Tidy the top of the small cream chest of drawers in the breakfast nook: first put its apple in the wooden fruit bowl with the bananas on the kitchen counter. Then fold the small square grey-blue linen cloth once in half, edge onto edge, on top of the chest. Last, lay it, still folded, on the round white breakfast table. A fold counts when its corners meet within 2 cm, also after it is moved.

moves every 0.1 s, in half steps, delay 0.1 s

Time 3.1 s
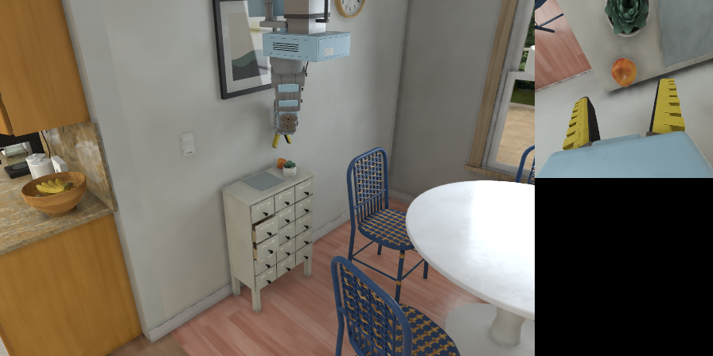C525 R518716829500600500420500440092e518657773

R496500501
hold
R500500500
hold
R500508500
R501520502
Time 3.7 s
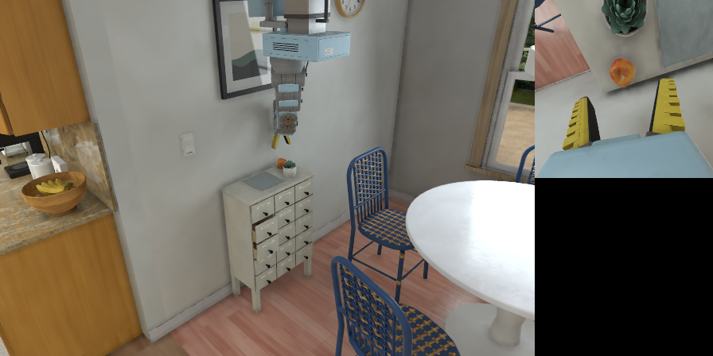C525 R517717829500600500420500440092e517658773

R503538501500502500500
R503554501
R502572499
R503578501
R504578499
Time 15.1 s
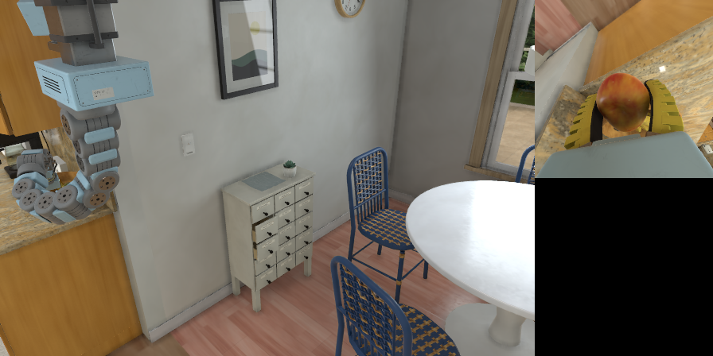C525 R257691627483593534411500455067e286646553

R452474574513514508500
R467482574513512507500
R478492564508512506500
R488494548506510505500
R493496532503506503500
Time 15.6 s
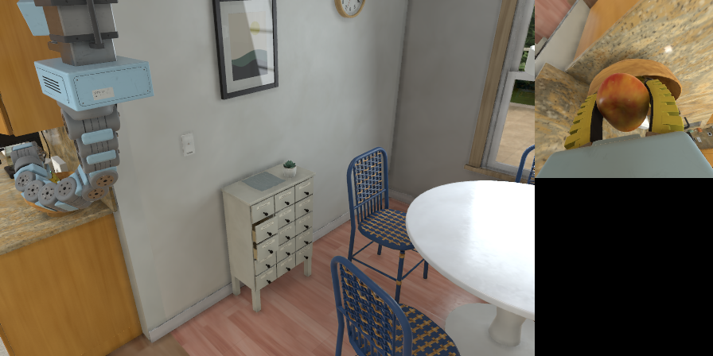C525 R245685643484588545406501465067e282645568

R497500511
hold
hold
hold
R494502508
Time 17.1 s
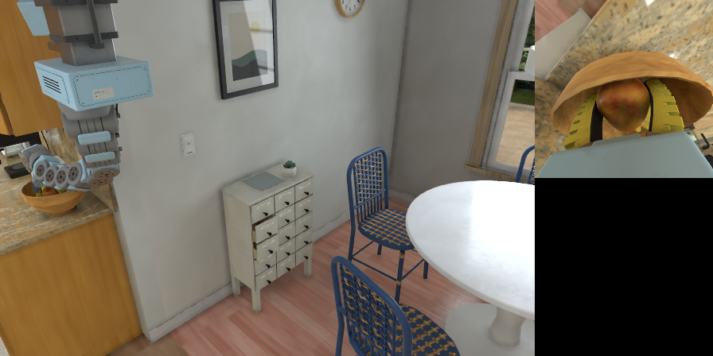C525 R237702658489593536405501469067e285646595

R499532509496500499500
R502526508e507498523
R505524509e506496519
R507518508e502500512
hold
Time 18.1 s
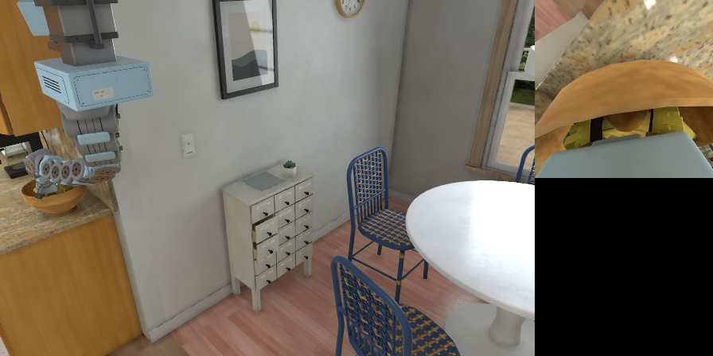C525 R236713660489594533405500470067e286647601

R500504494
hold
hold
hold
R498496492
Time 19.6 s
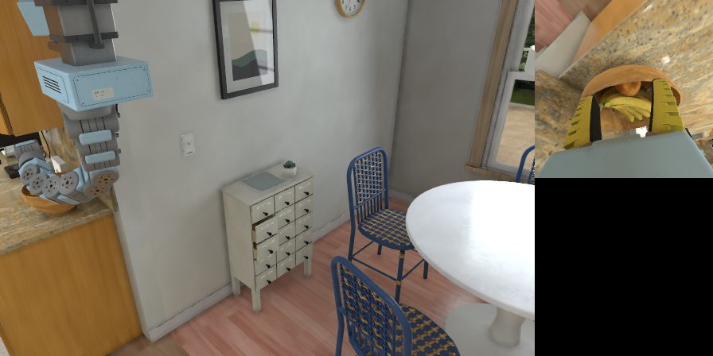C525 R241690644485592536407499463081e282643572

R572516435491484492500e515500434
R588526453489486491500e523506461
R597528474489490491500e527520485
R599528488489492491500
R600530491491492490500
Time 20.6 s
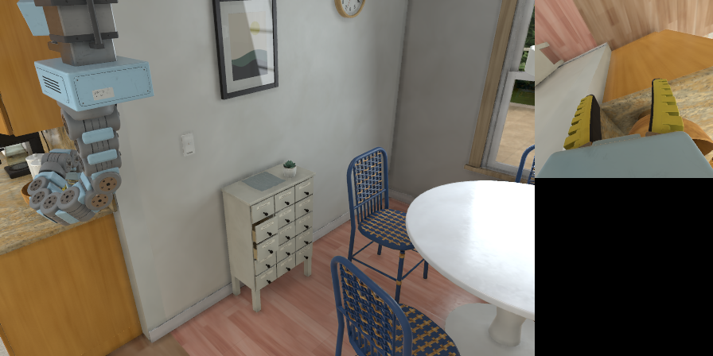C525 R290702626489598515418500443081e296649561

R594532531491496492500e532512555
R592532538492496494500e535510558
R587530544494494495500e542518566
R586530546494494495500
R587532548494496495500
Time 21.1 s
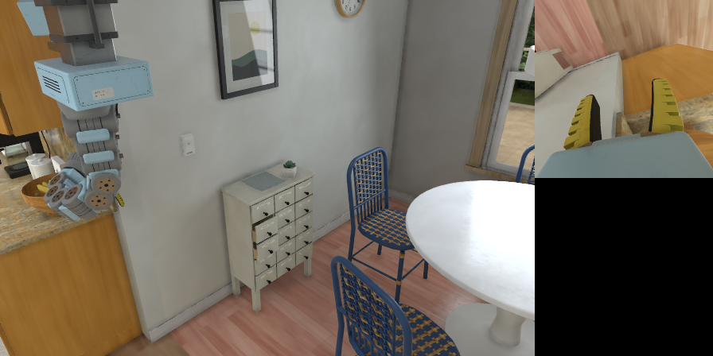C525 R313711634493599508421500439081e306653576

R587532548496496495500
R584530547496496495500
R579528544496496495500e552510559
R569524539496496495500e540494552
R551516530e529488539
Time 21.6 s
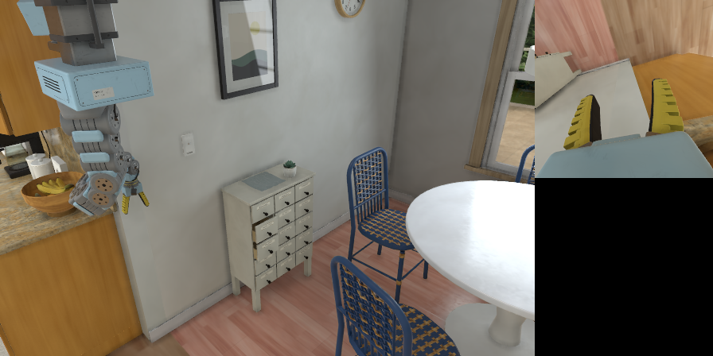C525 R339721649499600501424500435081e322660594

R531510519499498498500e518490524
R516504512e511494513
R506500505
R500500500
hold
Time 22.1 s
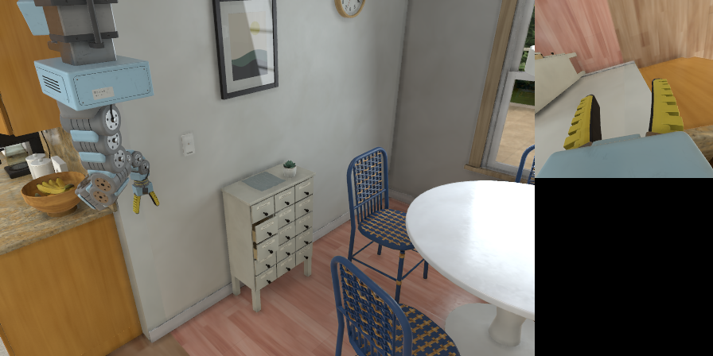C525 R347723654500600500425500434081e327658601

hold
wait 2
B500497500
B500492500
B500486500
B500481500
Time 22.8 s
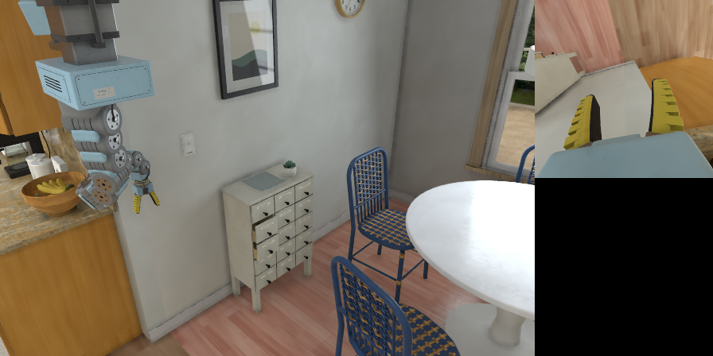C525 R348723654500600500425500434081e328658601

B500476500
B500471501
B500465501
B500461500
B500457500
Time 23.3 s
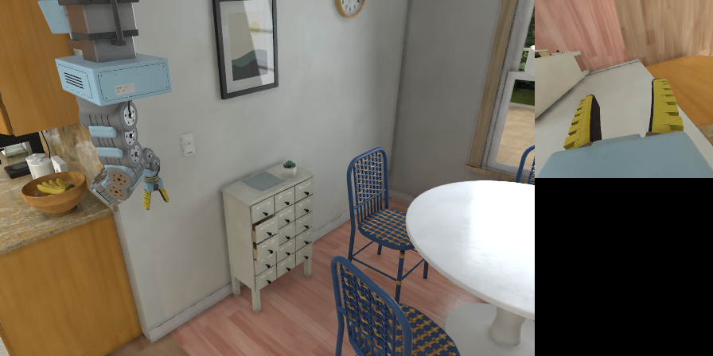C525 R357723663500600500425500434081e338658611

B500452501
B501448501
B501444501
B499441501
B499438500
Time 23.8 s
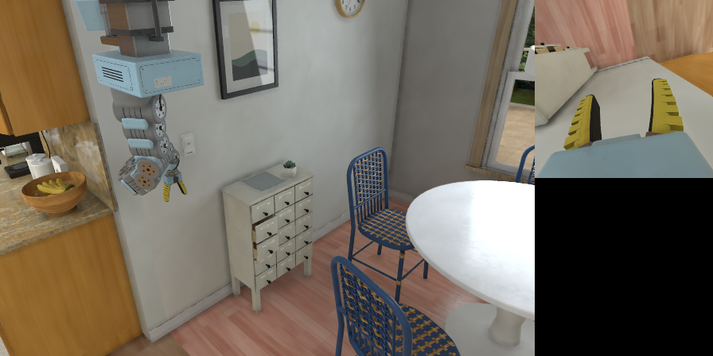C525 R379723683500600500425500433081e358658629

B501436500
B501433501
B499431501
B499430501
B500429501
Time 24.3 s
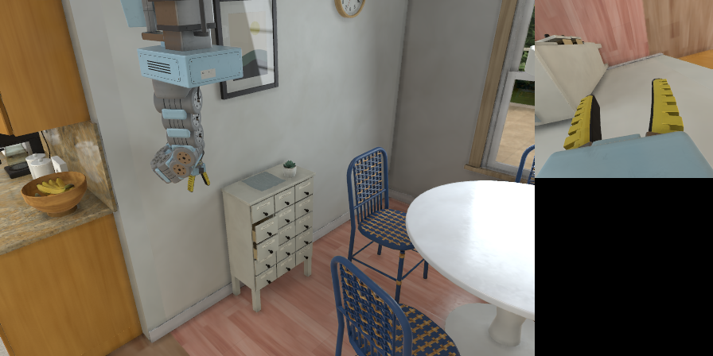C525 R406723707500600500426501433081e386658653

B500428501
B500428501
B500428501
B499429501
B499429501
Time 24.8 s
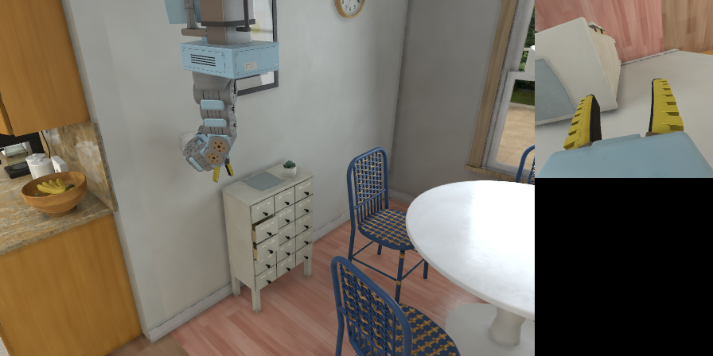C525 R435723734500600500426500433081e415658680

B500431501
B500433501
B499435500
B499438500
B500440501
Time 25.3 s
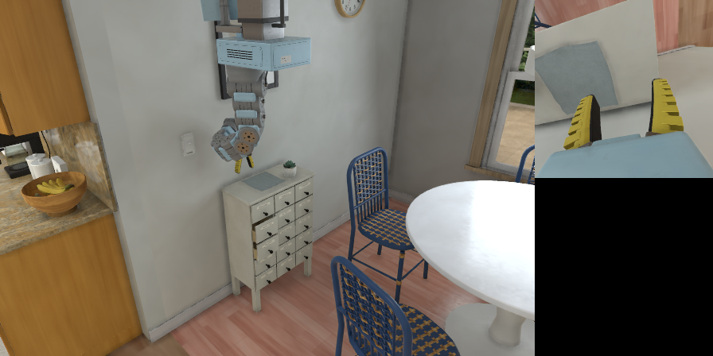C525 R461723757500600500426500433081e444658705

B500444501
B499447501
B499451500
B500456500
B500461501
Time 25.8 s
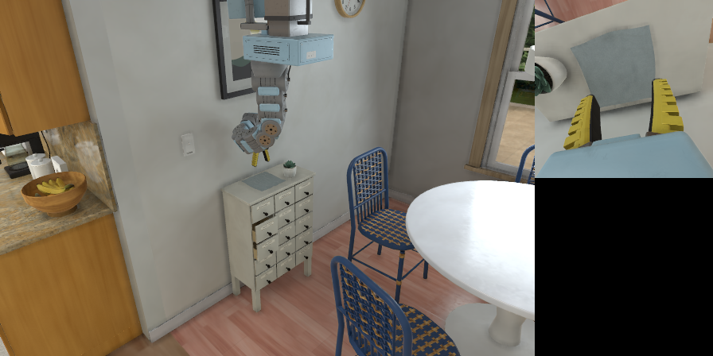C525 R486723779500600500426500433081e466658726

B499465501
B499470500
B500475500
B500480500
B500485500
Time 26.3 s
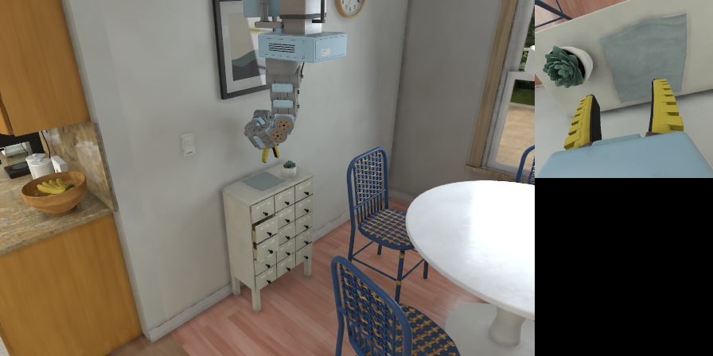C525 R499723791500600500426500432081e480658738

B500491500
hold
hold
hold
hold
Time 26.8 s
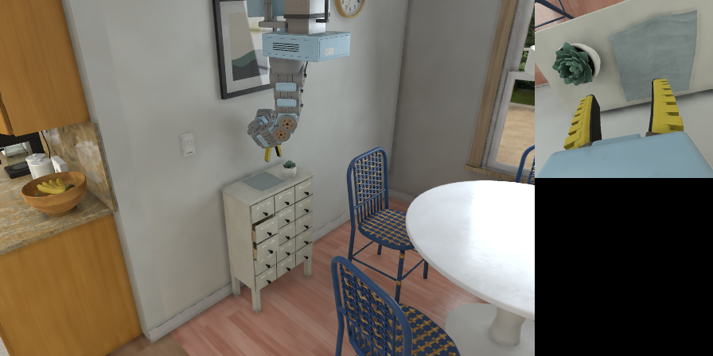C525 R503723795500600500426500432081e483658741

hold
R500508500500500500460
R500520500500500500460
R498538501500502500460
R499552503500502500460
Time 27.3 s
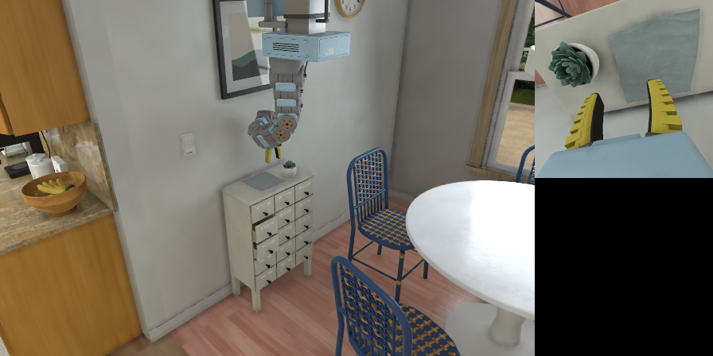C525 R503727795500600500426500432062e484660741

R499568503501502502472
R499580503
R500576500502502499500
R498566501502502499500
R499554498
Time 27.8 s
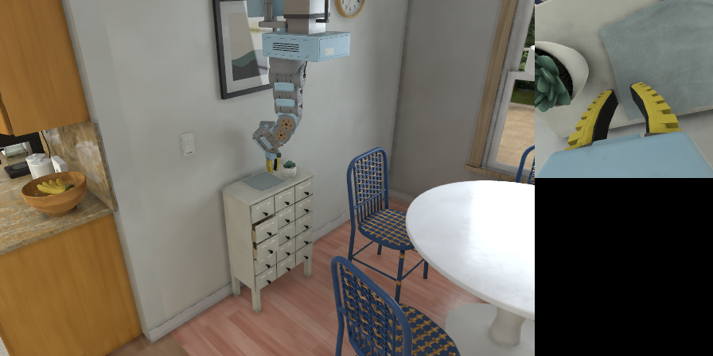C525 R502744796501600499425500434025e489669741

R502544499
R500530500
R499518498
R499512498
hold
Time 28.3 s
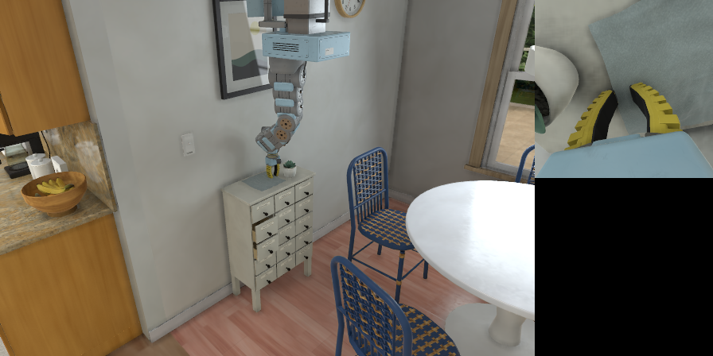C525 R502754796500600500425500434024e493674741

R499510498
hold
R499510498500500500490
R499510498500500500490
R499510496500500500490
R496508495500500500491
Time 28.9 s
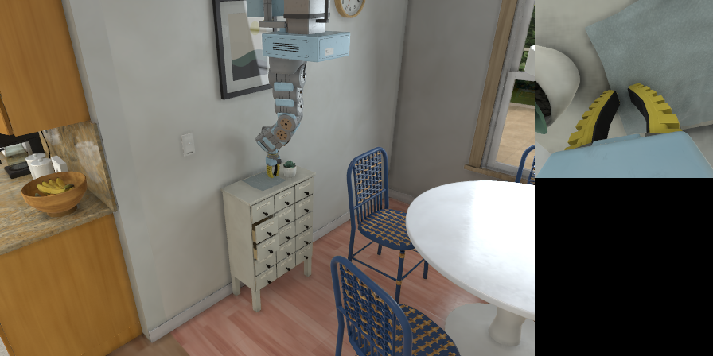C525 R503754796500600500425500434017e493674741

R496508495500500500493
R499508496500498500495
hold
R499506498
hold
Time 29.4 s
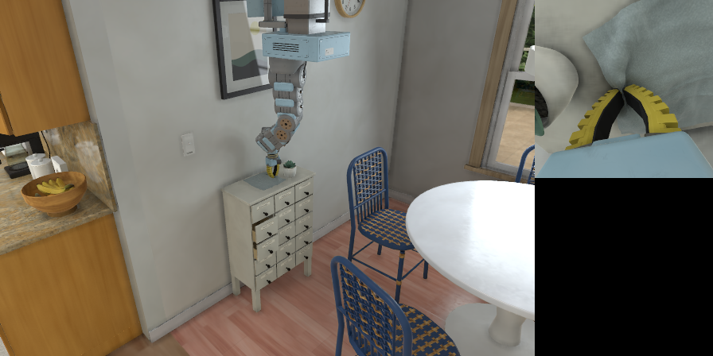C525 R503755796500600500425500434002e493674741

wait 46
R499502498
R499498498
R499488496502500499500e489488497
R497474497503500497500e478482490
R490452495508500491500
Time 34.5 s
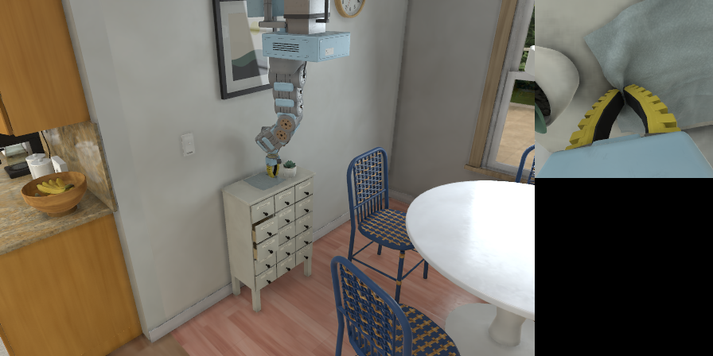C525 R503754795500600500425501434002e492673741

R487432492512500484500
R477430482516500478500e421464441
R472434477521500474500e417468424
R464450465522502470500e423484409
R458466461525502467500e432500398
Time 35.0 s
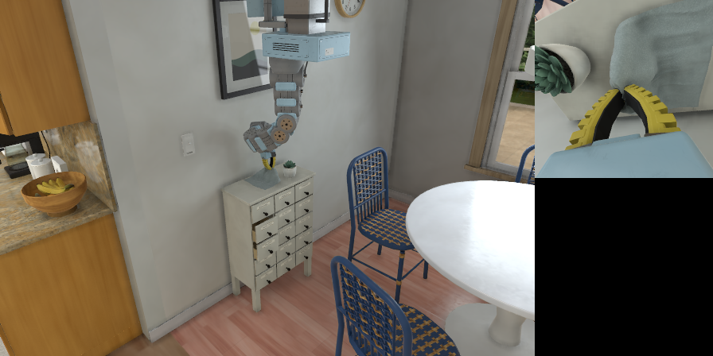C525 R499738792512599512426517435002e475665727

R451488459527500466500e447518393
R446512456527500466500e465538396
R449532458526500471500e482550411
R459544465522498476500
R466554471514498483500
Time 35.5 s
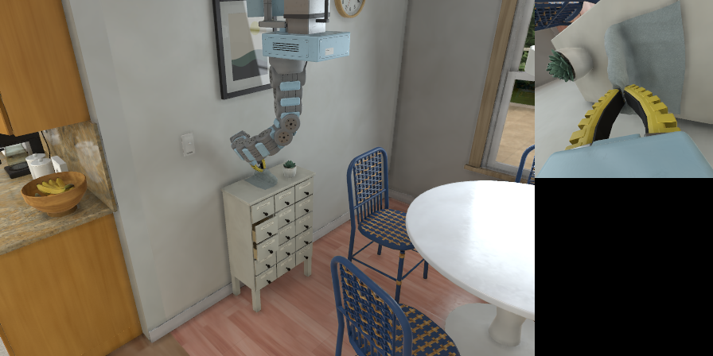C525 R486735781540585534436552444002e463672700

R474554479508500491500
R482548483
R488534487
R491520492
hold
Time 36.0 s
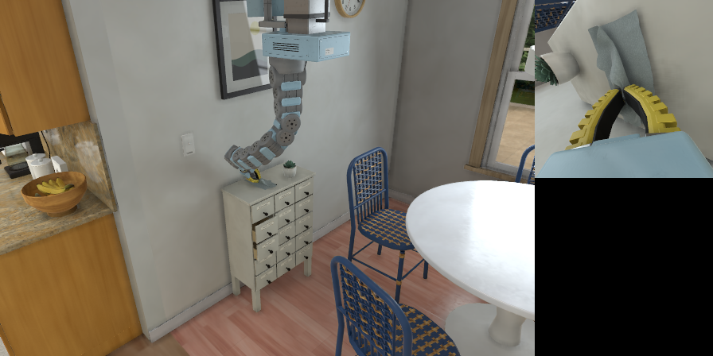C525 R479748774549576542443564450002e465682695

R500502500500500500500
hold
hold
hold
R500498500500500500522
hold
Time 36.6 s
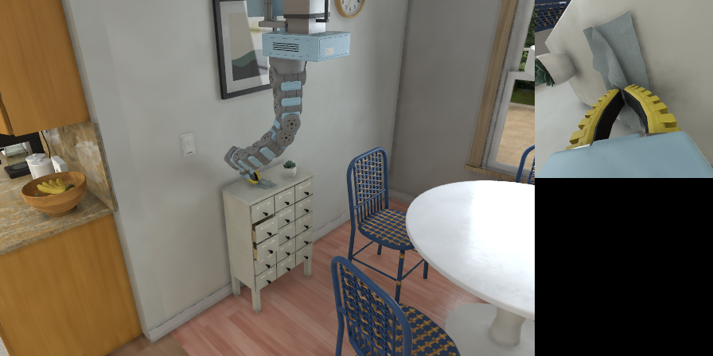C525 R478750774549577542443564449002e465682695

R500500500
hold
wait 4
R500498500
R497488499
R497476497501504502500
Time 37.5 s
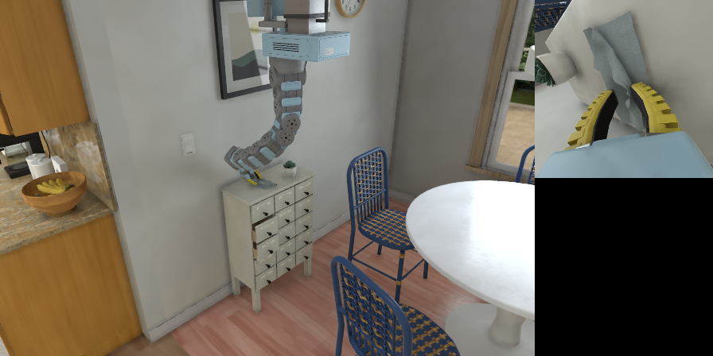C525 R478750774549577542443564449025e465682695

R498460492501514508500
R503454491500526513500
R510464493502538518500
R518476496503548522500e489466531
R522484495502552525500e493466538
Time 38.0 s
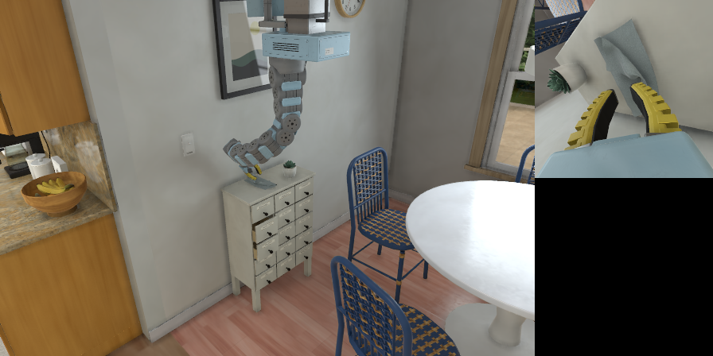C525 R478740772547581534428558462025e462675696

R520486496502554527500
R520486496502554527500e510484537
R520486496500552525500e513488536
R518486496502552525500
R520484498502552527500
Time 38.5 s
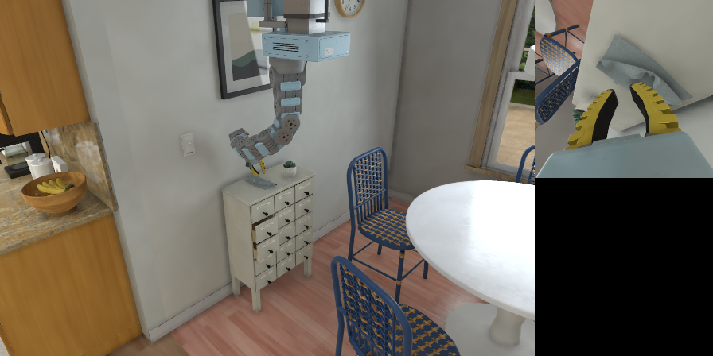C525 R484736770537592513407537505025e463668705

R520486496500552527500e524492530
R520486498502552525500
R518486498502552525500
R516486497502550525500
R518488498501544523500e524494517
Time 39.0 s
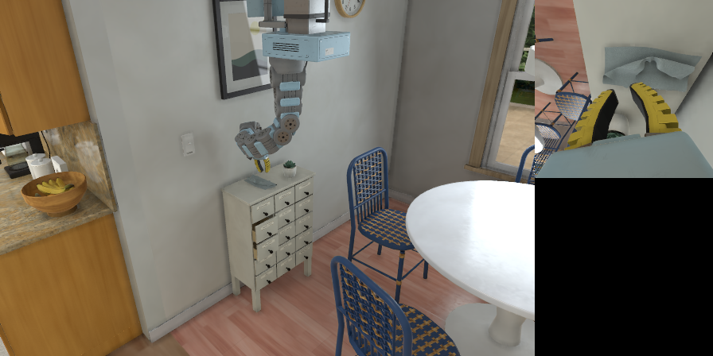C525 R489732769515599502416512552025e468664712

R511490496500534519500e523502514
R510492497500524513500
R506496500500514506500
R502500499499506503500
hold
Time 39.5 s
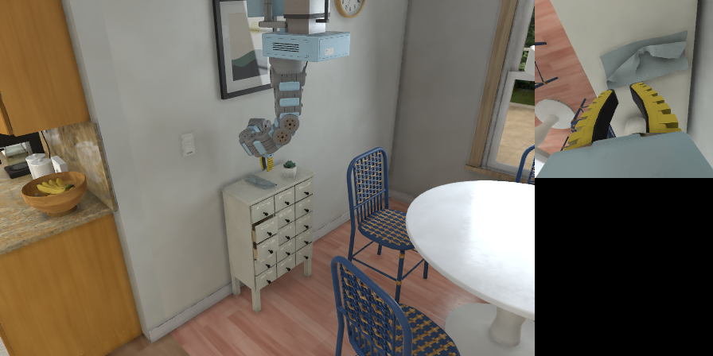C525 R493729769500600500434500575025e472662715

hold
R496508508501498497475
R488518516505498494500
R481532531510498491500
R475544541513496488500
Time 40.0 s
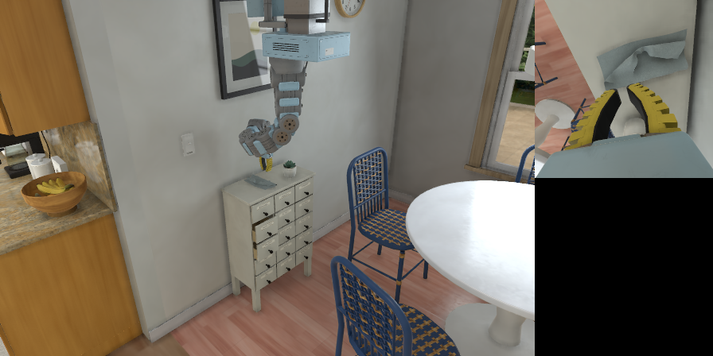C525 R491731771502600501434501575007e472663716

R472554545514494485500
R473560542514496485500
R482558529513498489500
R492552513509498495500
R494538502
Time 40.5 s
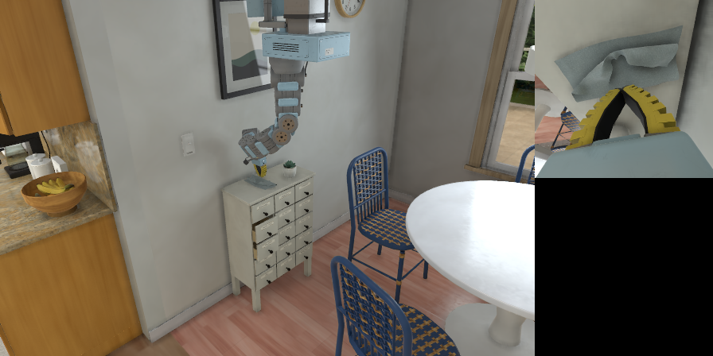C525 R485746781515598512431502573000e472672717

R498524501504500501500
R500512500
hold
hold
hold
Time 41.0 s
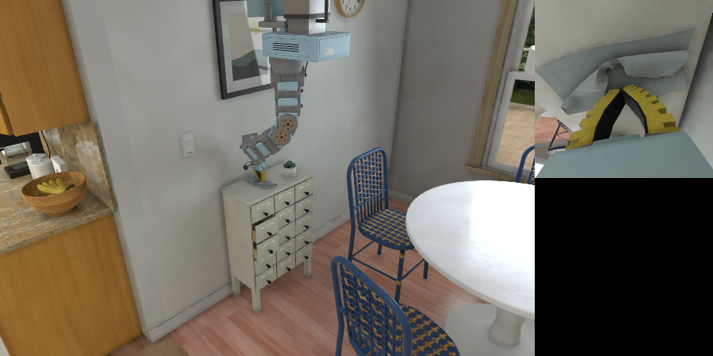C525 R484753781515598514431500572000e473676716

R494500495
R489502491
R485502486
R484500482
R481500479
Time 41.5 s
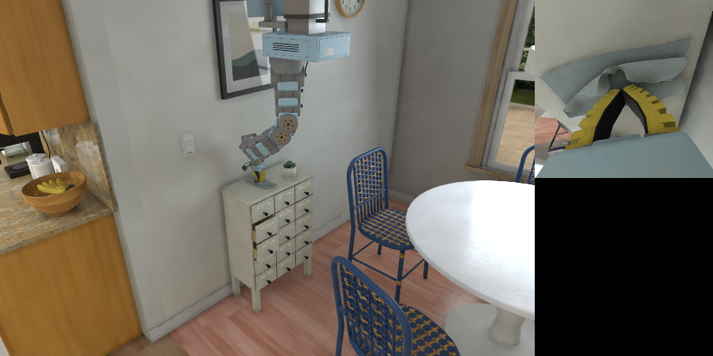C525 R483753780515598514431500572000e472675715

R481500481
R483500485
R486500490
R494500494
hold
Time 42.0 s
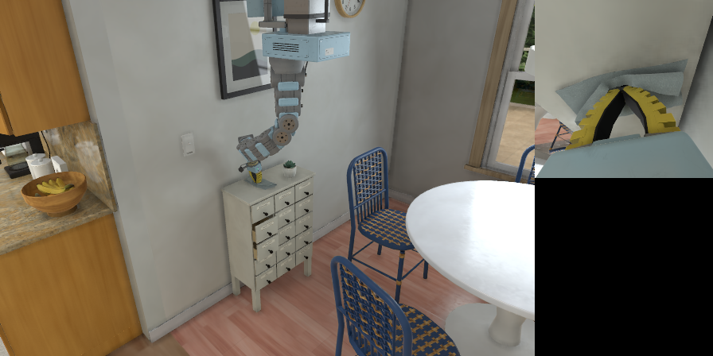C525 R478753775515598514431500572000e469675710

hold
hold
hold
hold
hold
R494500494e492492496
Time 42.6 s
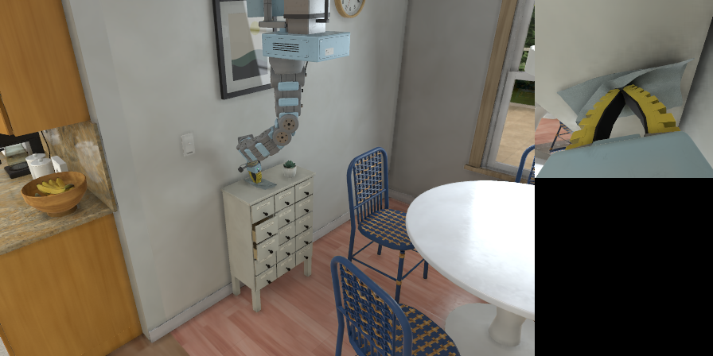C525 R477753775515598514431500572000e469675710

R488498487500498500500
R488486487500494500500
R496472495500486500500
R514468512502472499500
R532472530505458496500
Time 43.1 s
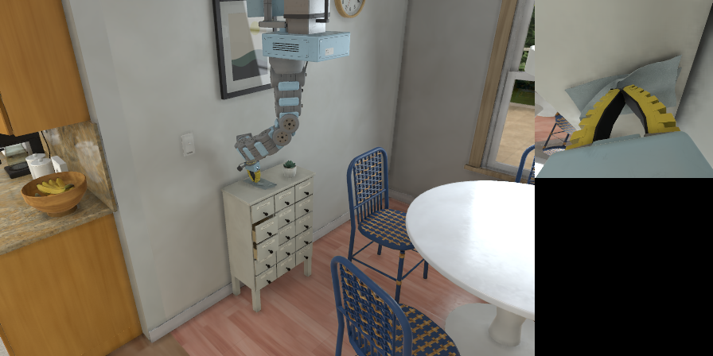C525 R476749773513598516425500566000e467672707

R545484536507450496500
R545498536507450496500
R536506526505462496500
R520506517503476497500
R509504508503488497500
